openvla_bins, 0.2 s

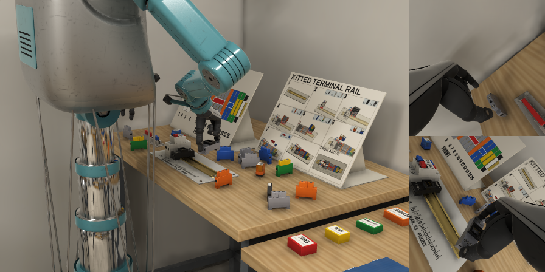R 14 24 1688, 0 96 27, 61 -22 77, 44, tips 15 7 125, 15 88 126, 6 45 63. L -286 -80 2076, 0 96 28, 55 23 -80, 35, tips 15 -13 125, 15 -81 126, 6 -43 74. Base. Camera 1402, 0 -96 -27

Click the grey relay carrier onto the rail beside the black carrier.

109 120 164 128 156 137 76 128 128 128 128 128 128 128 128 128 128 128 128 128 128 128 92 128 128 128 128 128 128 128 128 128 128 128 128
